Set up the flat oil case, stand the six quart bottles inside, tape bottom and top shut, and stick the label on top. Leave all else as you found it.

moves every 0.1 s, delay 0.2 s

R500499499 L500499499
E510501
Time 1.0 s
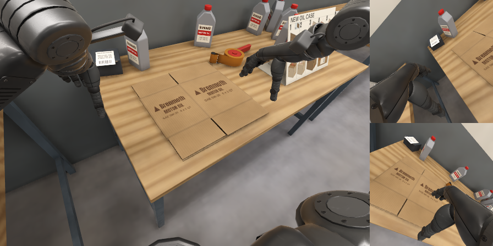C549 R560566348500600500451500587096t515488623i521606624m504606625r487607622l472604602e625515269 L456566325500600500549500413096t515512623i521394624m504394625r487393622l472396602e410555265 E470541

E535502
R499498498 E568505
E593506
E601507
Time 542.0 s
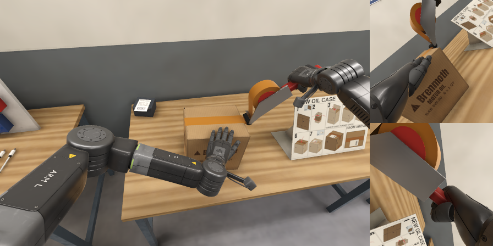C543 R614588391550577540454484587000t512560607i521540578m506540565r491535562l480533561e623568278 L538633345515591540468542415031t556396574i527355595m504345600r482354596l460377585e446577311 E500543

R504513499500500508500 Li500505506m500506507r501505506
R501516499499500508500 Li499505506m500507508r500503504
R498516499499500507500 Lr500504505l500501501
R492508499499500506500 Lr500505506
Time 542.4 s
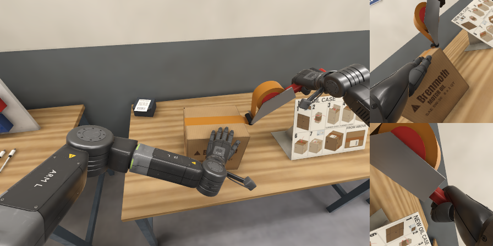C543 R617591392545580541455481587000t512560607i521540578m506540565r491535562l480533561e624569277 L538633345515590540468543415031t556396574i527356596m505346601r483355596l461378586e446577311 E500543

R487500498500500505500
R483492498500500504500
R485489498
R487490499 Li500505505m501507508
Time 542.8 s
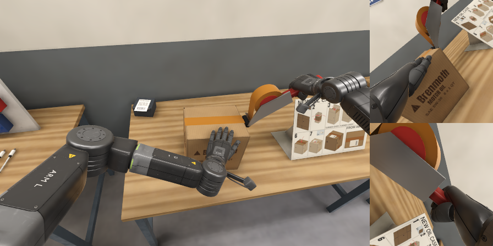C543 R615596391540582540456478587000t512560607i521540578m506540565r491535562l480533561e624571276 L538632345515590540468543416030t556396574i527356597m504346601r482355597l460378586e446577311 E500543

R489493499m499501497r500504496 Lr501505505
Rm498501496 Li500505505
Rt506525480m498502495 Lm501506507l500500501
Rm499502493r500503494 Lm501507507l500499500
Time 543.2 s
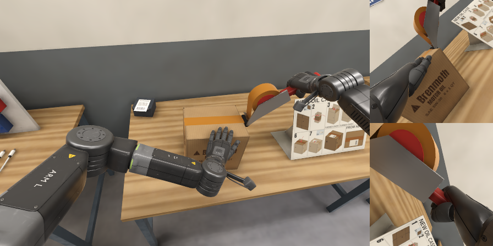C543 R612594391541582541456479587000t512560607i521540578m506540566r490535562l479533561e623571277 L538632345515590540468543416030t556396574i527357597m504346602r482355598l460378586e445577311 E500543

R493498499m501502492r500502492
R493501499m502502492r500501491 Lm501508508
R493505499e501500499 Lm501507507
R492511499e500502499
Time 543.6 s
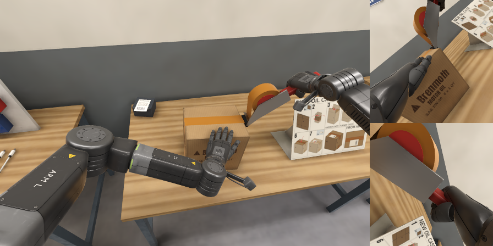C543 R612594391541582541456479587000t512560607i521540578m504540566r490535563l479533561e623571277 L538632345515590540468543416030t556396574i527357597m504346602r482355597l460377586e445577311 E500543

R493515499e500504498 Ll500500499
R493518499
R493518499 L498507497l500502501
R492515499 Lm501507508l500499498
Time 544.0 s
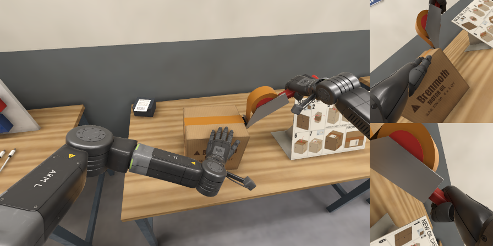C543 R612598391541582541456479587000t512560607i521540578m505540566r490535562l479533561e623572277 L538632345515590540468543416030t556396574i527357597m504346602r482355597l460377586e445577311 E500543

R491510499
R488500499500500502500
R483492498500500499500 Lm501507507l499499497
R475484498500500494500 Lm501506506l499499497
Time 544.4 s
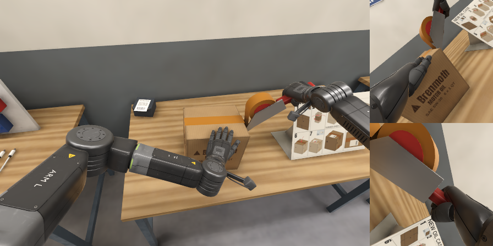C543 R612604391542581540456479587000t512560607i521540578m505540566r490535562l479533561e623574276 L538632345515590540468543416030t556396574i527357597m504346602r482355598l461378587e445577311 E500543

R470479498500500491500 Ll499499496
R467476498500500489500 Lm501507507r501504505
R468475497501500490500m500501497r500503496
R473478497501500492500m500502496 Ll501500501
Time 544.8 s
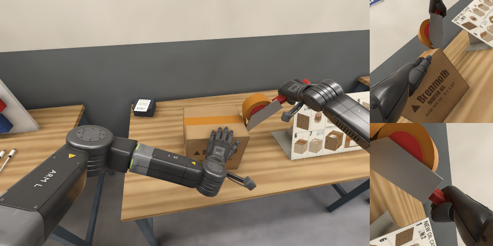C543 R607600391552575541453485587000t512560607i521540578m505540566r490535562l479533560e621574278 L538632345515590540468543416030t556396574i527357597m504346602r482355597l460377586e445577311 E500543

R482482498500500494500m501503495r500503495
R499488500500501497500m501502493r500502493 Li500505506r501504504l501501503
R515493501500501500500t506526479m502502492r501502492 Ll500500501
R529495500500501502500r501501491 Li499505506
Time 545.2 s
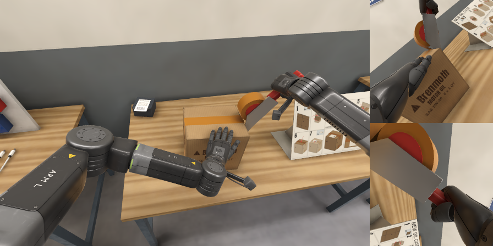C543 R601592391564564543451492587000t512560607i521540578m505540567r490535563l479533561e619573282 L538632345515590540468543415030t556396574i527357597m504346601r482355597l460377585e445577311 E500543

R536494500 L498506497m500508508
R532486499500500501500 L497499497i498504505m499508508e500493502
R523473500500500499500 L496489497r500504505e498488504
R513458499500500498500 L493476496e495481506
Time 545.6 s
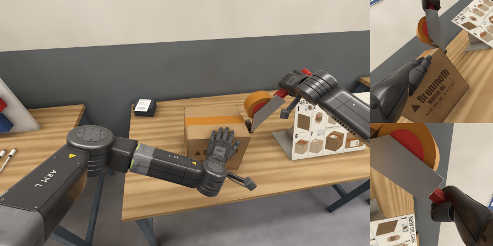C543 R611590391566562542451493587000t513561607i521540577m506540566r491535563l480533561e622571279 L538632345515590540468543416030t556396574i527356597m505346601r483355597l460377585e446577311 E500543

R506448499500500497500 L492465495i499503503m500506506r499502502l500500499
R502450498500500497500 L492463496i501497496m500499500r499498497
R501461498500500498500e499483506 L495471497i501495494m500494495r499497496
R501478498 L497483498i501497496m500494493r500497496
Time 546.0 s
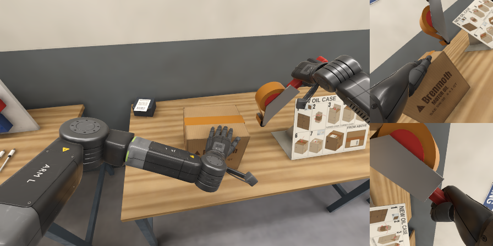C543 R618577391569559542451495587000t513561607i521540577m506540566r491535563l480533561e623566279 L536625344514592537468540414024t556396574i526361602m505354609r483359602l460377586e444571312 E500543

Li500499499m500496495
hold
hold
R497497498500500501500
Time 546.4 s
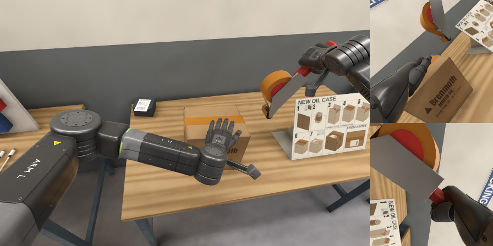C543 R619568391570557543451496587000t513561607i521540577m506540566r491535563l480533561e623561280 L536617343514592536467539414029t556396574i527357597m505348603r482356598l460377585e442567313 E500543

R497497498
hold
hold
hold
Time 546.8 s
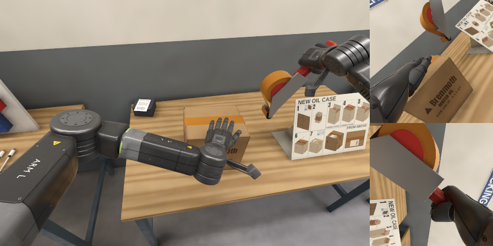C543 R618568391571556543451496587000t513561607i521540577m506540566r491535563l480533561e623561280 L535617343514592536468539414030t556396574i527356597m505347602r482356597l460377585e442567313 E500543

R497497499 L499499499
hold
L498499499
hold
hold
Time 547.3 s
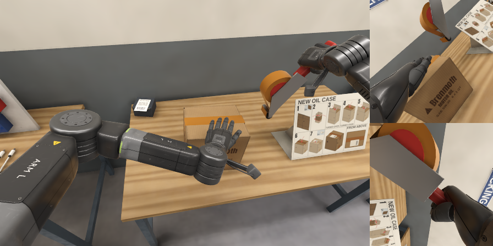C543 R618568391571556543451496587000t513561607i521540577m506540566r491535563l480533561e623561280 L535618343514592536467539414030t556396574i527356597m505347602r482356597l460377585e442567313 E500543

R498498498 L499499499
Lt503501500i500501500
Lt522518508i499502502m500503502r500500501
Lt530550524i497505505m500509506r502503503l501500500
Lt511582537i495511508m499515505r504509506l504499500
Lt469600533i496510507m499514503r504509505l507499500
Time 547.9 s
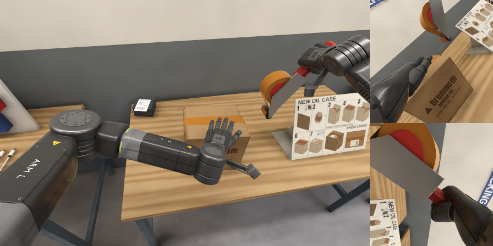C543 R618568391571556543451496587000t513561607i521540577m506540566r491535563l480533561e623562280 L535618343514592536467539414033t562400576i526358598m505348603r482355597l460377585e442567313 E500543

Lt433590511i498505503m500512500r503509503l508500501
Lt443558494i499503501m500507500l505499499
Lt468523491
Lt490510493
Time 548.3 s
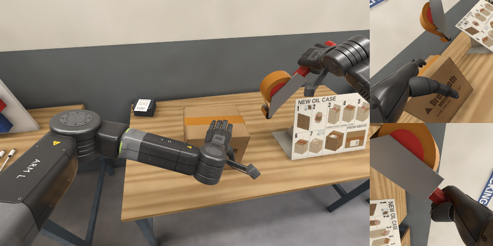C543 R618568391571556543451496587000t513561607i521540577m506540566r491535563l480533561e623562280 L535618343514592536467539414096t548508618i522368606m504366608r487366604l467376585e442567313 E500543

Lt498504495
Lt498503497i500500501m500501501r500501501
R493496498500499501500 L496496501499501499500t499496504i500506506m500507506r500507506l502504505
R485494497501498500500 L491493503497502498500t499489509i500512510m500512510r500512510l503509510
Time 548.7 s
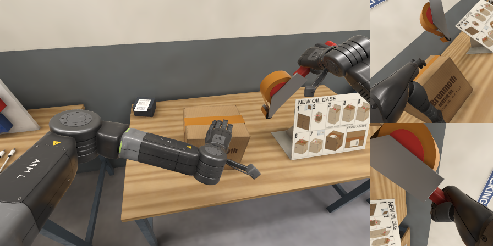C543 R618568391571556543451496587000t513561607i521540577m506540566r491535563l480533561e623562280 L535618343514592536467539414096t516535608i521371607m504369608r487369604l469375584e442567313 E500543

R471491495504496499500 L482487508494504495500t500488509i500512510m500512509r500512509
R457488493506494499500 L473481513491506491500t500493505i500502501m500501500r500506504e458484497
R446485491508492498500 L465475517488507488500t501487506i500508503m500504500r500503502l500503503
R442483490508491497500 L462472518486508487500t500503497i500502501m500502501
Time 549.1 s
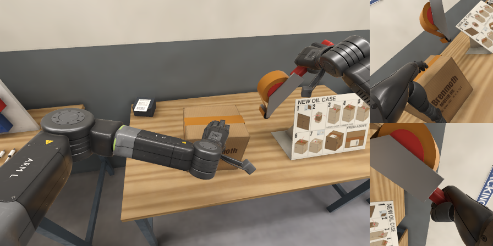C543 R613566391570554546448495585000t513561607i521540577m506540566r491535563l480533561e622562281 L532616345517593533466537413096t515527615i521380616m504380618r487380613l472383592e437566313 E500543

R442484490508491497500 L461472517486508487500t500504497m500503503
R443485490508491497500 L462472517486509487500t500504498
R445487490508491498500 L463473516486508488500t500494503i500504501m500502500e462469484
R448487490508491498500 L465474515487508488500t501479508i500512505m500507502e469469485
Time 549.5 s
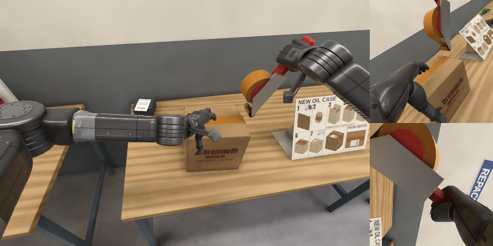C543 R593561388567545559439489578000t513561607i521540577m506540566r491535563l480533561e621564283 L520606351534593514463527411096t515524616i521384618m504383618r487383615l472386595e417558309 E500543

R450487490508492498500 L467476513488507489500t500501500i500499500m500499500e474480486
R450487489508492498500 L467477513488506489500e477499486
R449487489507492498500 L468476513488506489500m500496499e482517488
R447486488507492497500 L466476512487508488500
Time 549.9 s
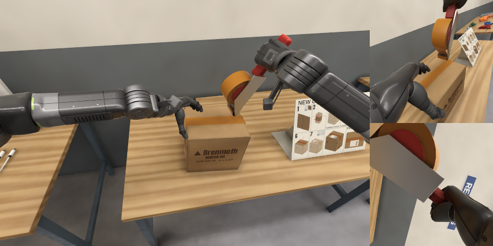C543 R573557386562534571429484569000t513561607i521540577m506540566r491535563l480533561e617567287 L508598356548587494457518412096t516512621i521390621m504387620r487383615l472386595e404549303 E500543

R444486487508491497500 L464475512487509487500
R443488486509491497500 L462475511486509487500
R444487486509491497500e475503519 L463474510486509487500
R445486484508491497500e475500519 L464473510486509487500
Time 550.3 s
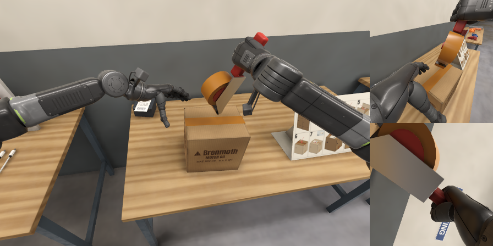C543 R553552382555523580422481559000t513561607i521540577m506540566r491535563l480533561e610569293 L496589362559577476451510413096t515523617i521384618m504383619r487383615l472386595e398556298 E500543

R446486484508491497500 L465474510487509487500
R445486482508490497500 L466473509487508488500
R446487482509490497500 L468475508488508489500
R448487481509491497500 L474480507490506491500
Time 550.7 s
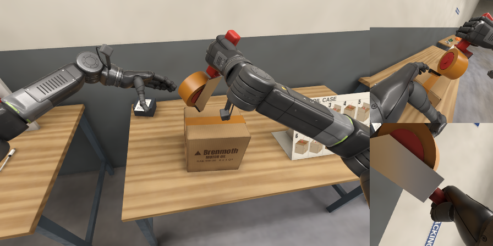C543 R532546377546511588414479547000t513561607i521540577m506540566r491535563l480533561e601569300 L482578365567560456443504418096t515523617i521384618m504383619r487383615l472386595e399560299 E500543

R451488481508492497500e473499513 L482486504493505494500
R460489484506493498500 L491492501496503497500
R473491488504495499500 L498496499498501499500
R487495493502497500500
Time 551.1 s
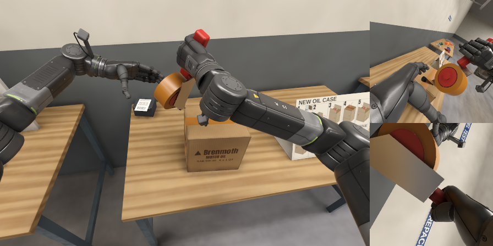C543 R511542371535497594408480534000t513561607i521540577m506540566r491535563l480533561e590570306 L471570368569544443436501423096t515523617i521384618m504383619r487383615l472386595e404560302 E500543

R495497496
hold
hold
hold
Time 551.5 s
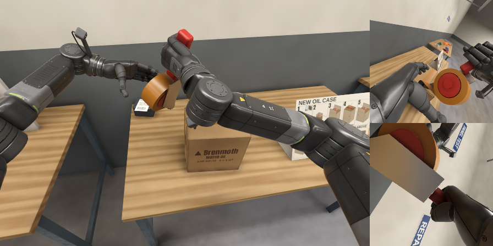C543 R503540368531493595406480529000t513561607i521540577m506540566r491535563l480533561e585570308 L471569368569542442436500424096t515523617i521384618m504383619r487383615l472386595e406560303 E500543

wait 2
R503498498 L502498498
R504498498
hold
L502499498
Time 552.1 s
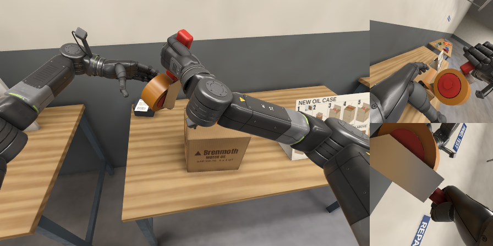C543 R503540368530493595406480528000t513561607i521540577m506540566r491535563l480533561e585570307 L471569368569543442436500423096t515523617i521384618m504383619r487383615l472386595e405560303 E500543

hold
hold
hold
B501496499
B504490497
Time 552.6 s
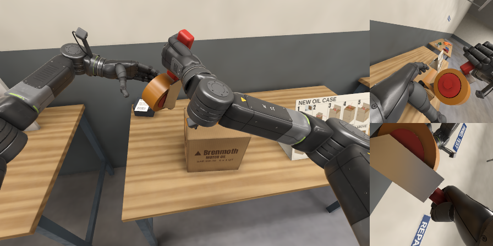C543 R504540368530493595406480528000t513561607i521540577m506540566r491535563l480533561e586570307 L471569368569543442436500423096t515523617i521384618m504383619r487383615l472386595e405560303 E500543

B506483495
R506499501499500501500 B508477493
R505499500 B511471491
B513465489
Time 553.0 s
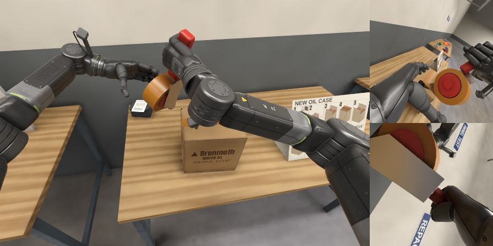C543 R504540368530493595406480529000t513561607i521540577m506540566r491535563l480533561e586570307 L472569368569542442436500423096t515523617i521384618m504383619r487383615l472386595e406560303 E500543

B515459487
B516454485
L502498498 B518450484
B519445483
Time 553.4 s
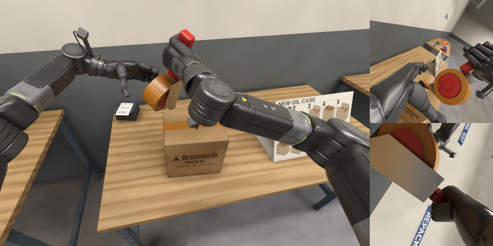C543 R504540368530493595406480528000t513561607i521540577m506540566r491535563l480533561e584570307 L472569368569543442436500423096t515523617i521384618m504383619r487383615l472386595e404560302 E500543

B521441482
B522438480
B523434479
B524432478
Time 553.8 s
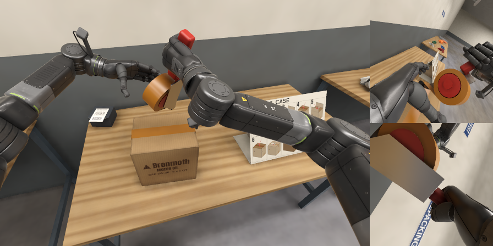C543 R504540368530493595406480528000t513561607i521540577m506540566r491535563l480533561e583570307 L472569368569543442436500423096t515523617i521384618m504383619r487383615l472386595e402560301 E500543

B525431478
B525429478
B525429478
B525429478
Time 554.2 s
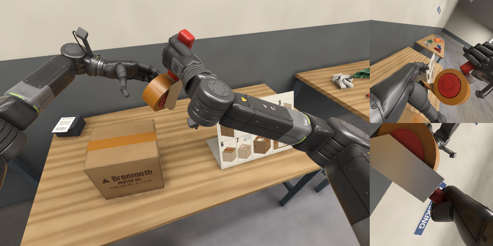C543 R504540368530493595406480528000t513561607i521540577m506540566r491535563l480533561e582570306 L471569368569543442436500423096t515523617i521384618m504383619r487383615l472386595e401560301 E500543

B525429478
B524429478
B523432478
B523435479
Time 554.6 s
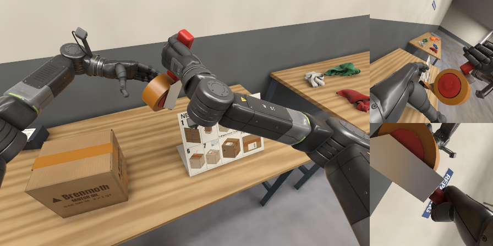C543 R503540368530493595406480528000t513561607i521540577m506540566r491535563l480533561e581570306 L471569368569543442436500423096t515523617i521384618m504383619r487383615l472386595e401560300 E500543

B522438481
B521441482
B519445483
B518449484
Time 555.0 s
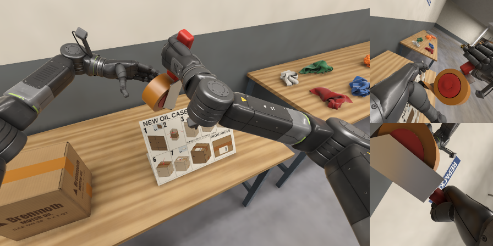C543 R503540368530493595406480528000t513561607i521540577m506540566r491535563l480533561e582570306 L471569368569543442436500423096t515523617i521384618m504383619r487383615l472386595e401560301 E500543

B517454485
B515460487
B512466489
B510471491
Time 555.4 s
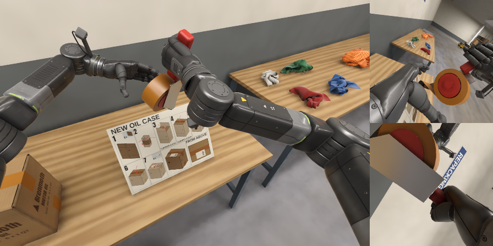C543 R503540368530493595406480528000t513561607i521540577m506540566r491535563l480533561e582570307 L471569368569543442436500423096t515523617i521384618m504383619r487383615l472386595e402560301 E500543

B508477493
B506483495
B504490497
hold
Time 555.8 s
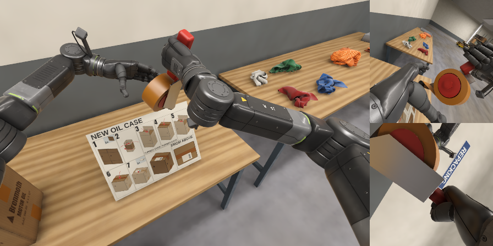C543 R503540368530493595406480528000t513561607i521540577m506540566r491535563l480533561e584570307 L471569368569543442436500423096t515523617i521384618m504383619r487383615l472386595e403560302 E500543

hold
hold
hold
hold
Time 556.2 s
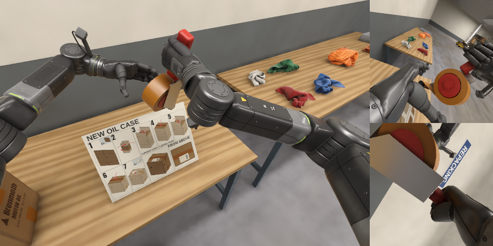C543 R503540368530493595406480528000t513561607i521540577m506540566r491535563l480533561e585570307 L471569368569543442436500423096t515523617i521384618m504383619r487383615l472386595e405560302 E500543

hold
R503502499
R502506499 L501499499
R501512499 L501499500
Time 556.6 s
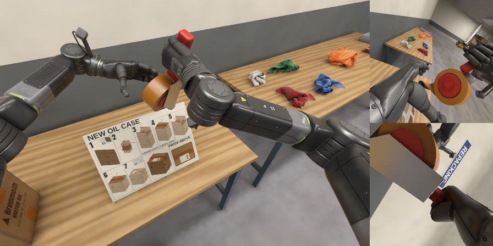C543 R504540368530493595406480528000t513561607i521540577m506540566r491535563l480533561e586570307 L471569368569543442436500423096t515523617i521384618m504383619r487383615l472386595e405560303 E500543

R501517500
R502521501 L502499500
R503522501 L502499500
R502517500
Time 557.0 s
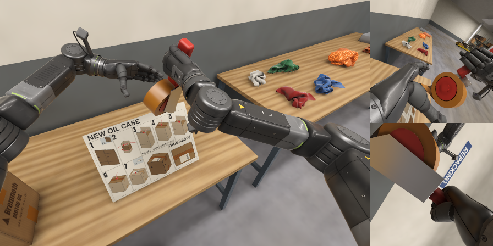C543 R504546368530493595406480528000t513561607i521540577m506540566r491535563l480533561e586573306 L471569369569543442436500423096t515523617i521384618m504383619r487383615l472386595e406560303 E500543

R502511500
R501504499
hold
hold
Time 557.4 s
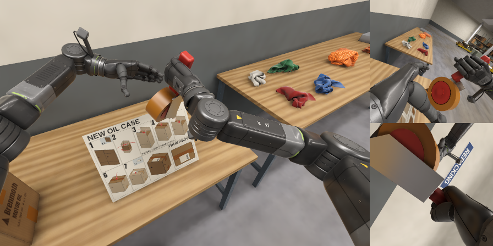C543 R504552369530493595406480528000t513561607i521540577m506540566r491535563l480533561e587578304 L471569369569543442436500423096t515523617i521384618m504383619r487383615l472386595e406560303 E500543

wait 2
E509500
E533500
E565500
E591500
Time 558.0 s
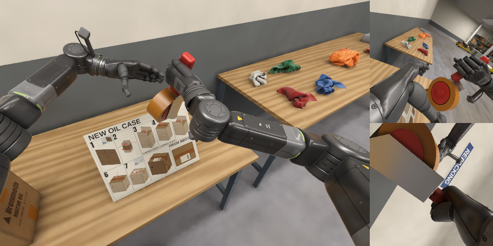C543 R506553369532493595407480530000t513561607i521540577m506540566r491535563l480533561e588578303 L474569369568543441434500424096t515523617i521384618m504383619r487383615l472386595e408560305 E501543

E598500
E583500
E552500
hold
